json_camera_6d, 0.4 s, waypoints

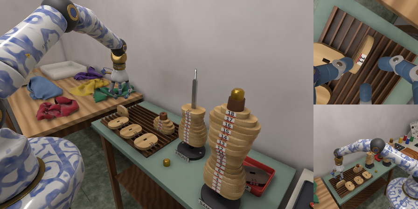R -189 -49 956, -6 84 53, 73 -32 60, 40, tips 0 -28 147, 24 14 147, -24 14 147. Base. Camera 1275, -4 -90 -44
{"arm": {"position": [-0.189, -0.049, 0.956], "rotation": [-0.678, -0.428, 0.598, 0.732, -0.321, 0.600], "gripper": 0.040, "thumb": [0.000, -0.028, 0.147], "index": [0.024, 0.014, 0.147], "middle": [-0.024, 0.014, 0.147]}, "base": [0.000, 0.000, 0.000]}

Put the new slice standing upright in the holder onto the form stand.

{"arm": {"position": [-0.180, 0.014, 0.981], "rotation": [-0.677, -0.428, 0.599, 0.733, -0.320, 0.601], "gripper": 0.040, "thumb": [0.000, -0.028, 0.146], "index": [0.025, 0.014, 0.147], "middle": [-0.025, 0.014, 0.147]}, "base": [0.000, 0.000, 0.000]}
